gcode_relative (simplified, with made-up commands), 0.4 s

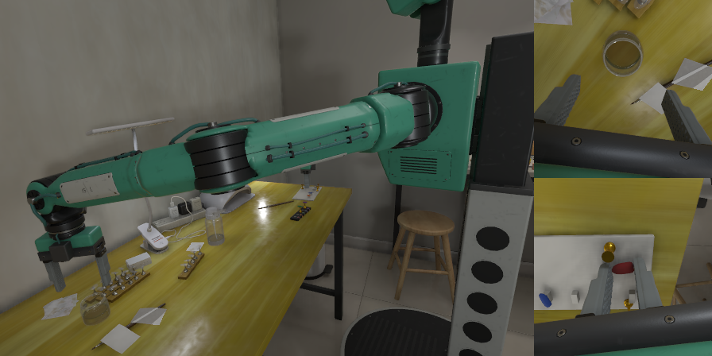R 595 -284 776, 0 0 -100, 39 -92 0, 23. L 607 733 862, -1 0 -100, -76 -65 1, 88. Base. Camera -62 921 1234, 57 -77 -29, -81 -58 -7

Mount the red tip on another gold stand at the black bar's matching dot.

T1 G91 G1 X-25.4 Y-9.3 Z25.8 A0.2 B0.0 C7.9 S0.0
